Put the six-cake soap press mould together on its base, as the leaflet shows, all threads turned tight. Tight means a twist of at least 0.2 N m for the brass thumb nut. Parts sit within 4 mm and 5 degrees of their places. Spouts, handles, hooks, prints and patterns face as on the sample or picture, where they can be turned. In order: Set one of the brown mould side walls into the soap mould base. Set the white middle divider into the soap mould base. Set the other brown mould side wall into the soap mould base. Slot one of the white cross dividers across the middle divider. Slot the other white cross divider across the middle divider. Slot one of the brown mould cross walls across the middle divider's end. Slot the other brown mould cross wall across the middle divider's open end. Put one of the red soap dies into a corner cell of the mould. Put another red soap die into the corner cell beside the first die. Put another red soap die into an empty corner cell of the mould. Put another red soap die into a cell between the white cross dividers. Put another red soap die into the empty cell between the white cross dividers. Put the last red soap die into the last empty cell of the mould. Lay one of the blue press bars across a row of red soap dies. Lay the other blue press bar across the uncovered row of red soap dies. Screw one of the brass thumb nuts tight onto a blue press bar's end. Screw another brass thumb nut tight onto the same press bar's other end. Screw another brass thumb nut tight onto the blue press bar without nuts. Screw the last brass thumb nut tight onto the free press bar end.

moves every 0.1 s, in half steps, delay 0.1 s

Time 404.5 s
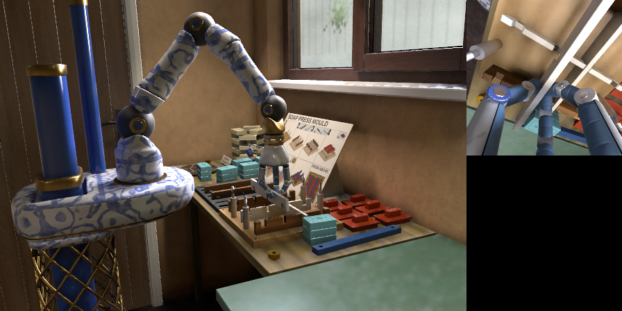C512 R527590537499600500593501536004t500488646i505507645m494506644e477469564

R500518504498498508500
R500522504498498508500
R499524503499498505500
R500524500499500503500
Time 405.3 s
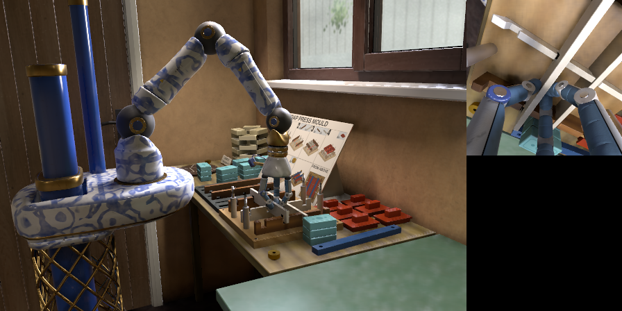C512 R527600538493600499593507537004t500488646i505507645m494506644e485476566

R500520500
R500518500
R498514501
R500512500
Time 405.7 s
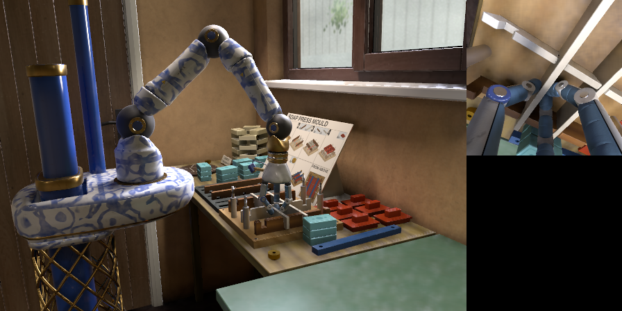C512 R527603538494600499593507537004t500488646i505507645m494507644e487478566

hold
R500502500
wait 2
Rt500510495i491492493m509493494
R500500500t500499500i499500500m501500500
R500498500i501500500m499500500
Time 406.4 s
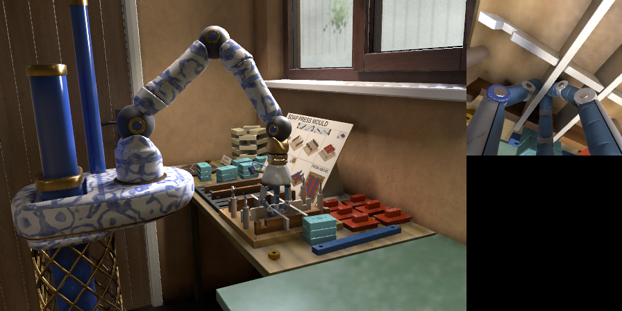C512 R527604538494600499593506537004t500487646i505507645m493507644e487479566

Rt500499500i501501500m499501500
R500498500t500499499i502501499m498501499
R500496500t500498500
R500494500t500499500m499500500
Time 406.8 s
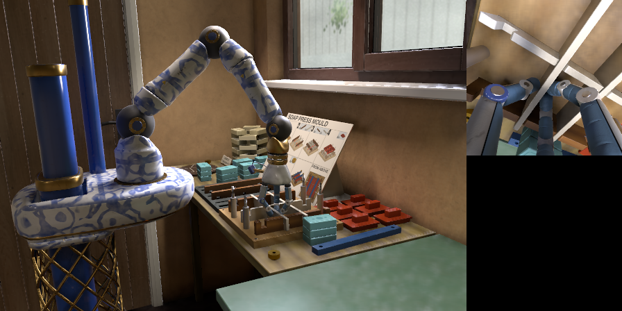C512 R527604538494600499593506537010t500484646i507508645m491508644e487479566

R500494500t500499500i501500500
Ri504501501m498500501
Ri505500502m497500502
Ri505500502m496500502
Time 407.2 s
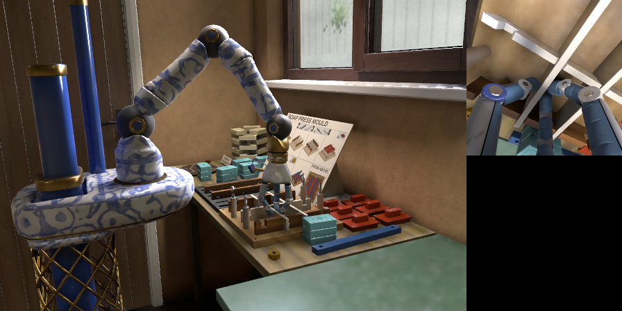C512 R527603538494600499593506537013t500483647i510509645m490508645e486478566

Ri504500501
R499498498m497500501
R499488498
R498476501500502500500
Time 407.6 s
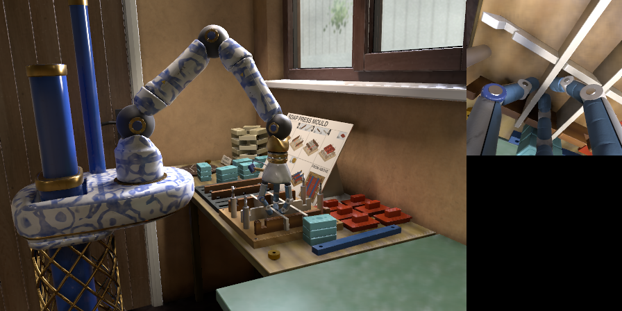C512 R527602538494600499593506537017t500483646i514509646m486508646e486478566

R499470505500508500500
R498468513500516500500t500497500i503501500m497502500
R492470530499526498500t500492500i507504500m493504500
R487476552497534499500
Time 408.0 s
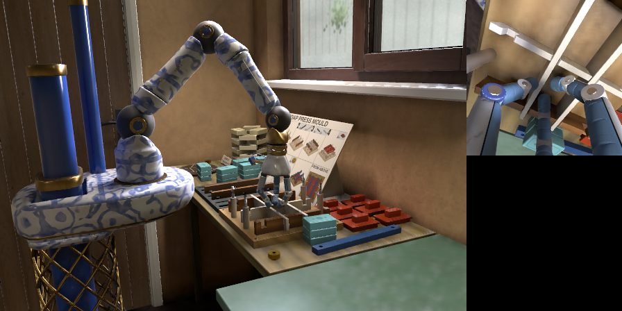C512 R526596541494600499596506527023t500480647i517510646m483510646e481474568

R483484570497538499500t500495500m495503500
R482492580499538498500
R481498586499538498500
R479500587499540498500e465500558
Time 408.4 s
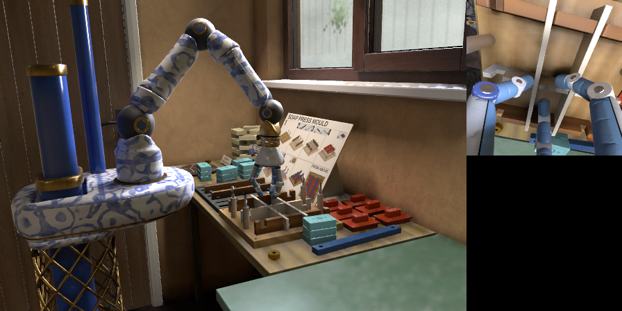C512 R523594557495600499600505499033t500475647i521512646m478512646e474472578

R479500589499540498500
R479500589499540498500
R479500587499540498500
R479500587499540498500
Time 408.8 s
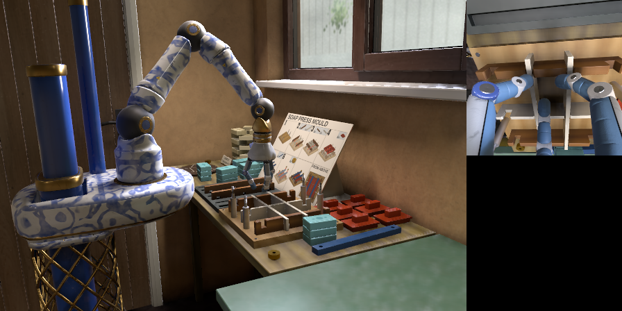C512 R518594576496600499595503470033t500475647i521513646m478512646e466472590

R479500589499540498500
R479500589501538497500
R479500587501540497500
R479500587501540497500e459516548
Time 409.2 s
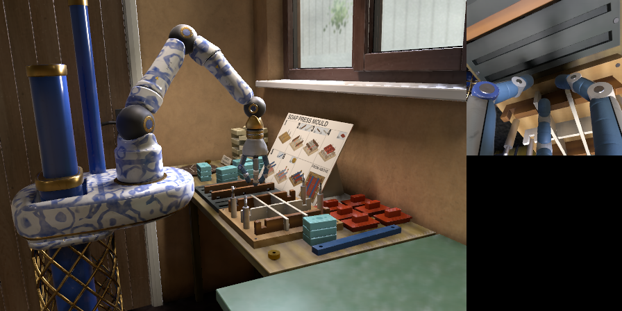C512 R514594594498600499583502444033t500475647i521513646m478512646e458474599

R479500589499540498500e457520549
R479500589499540498500e457522544
R479500587501540497500e459522541
R479500587502540499500e460524538
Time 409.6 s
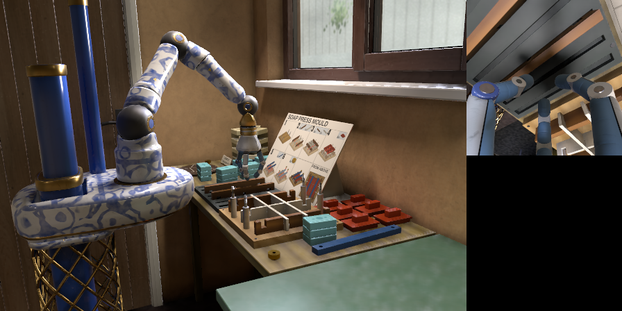C512 R510594613499600499563500423033t500475647i521513646m478512646e449479609

R480502584502536499500e465526535
R482506576502534499500
R484512563501530497500
R487516549501524497500
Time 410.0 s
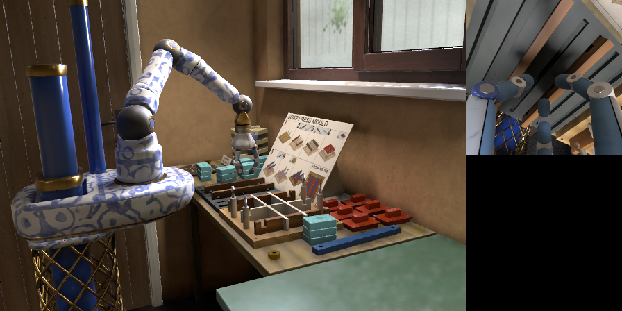C512 R506595629499600499542500409033t500475647i521513646m478512646e442485616

R493518532502514499500
R496518514
R499510505
hold
